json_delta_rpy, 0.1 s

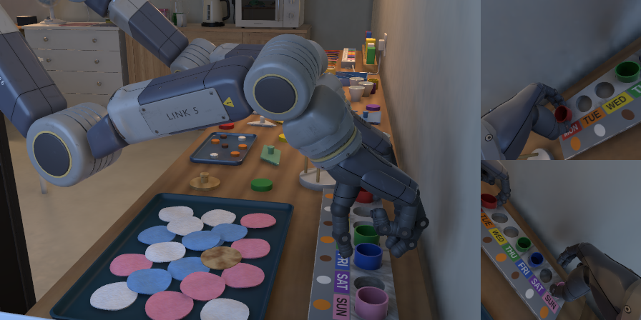R 678 -254 83, 0 0 -100, 94 35 0, 44, tips 15 17 125, 24 76 125, 7 76 125, -10 40 66, -21 39 60. L 674 12 39, 1 0 -100, -100 -1 -1, 29, tips 15 -25 124, 24 -68 125, 6 -69 125, -10 -42 56, -22 -41 51. Base. Camera 646 -798 384, -21 91 -35, 97 22 -1

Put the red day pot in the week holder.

{"left": {"position": {"x": 0.5, "y": 0.6, "z": -0.1}, "rotation": {"roll": 0.0, "pitch": -0.2, "yaw": 0.0}, "grip": 0.14, "thumb": {"thumb_x": 0.2, "thumb_y": 1.7, "thumb_z": 0.6}, "index": {"index_x": 0.9, "index_y": -0.8, "index_z": 0.3}, "middle": {"middle_x": -1.0, "middle_y": -1.4, "middle_z": 0.8}}}
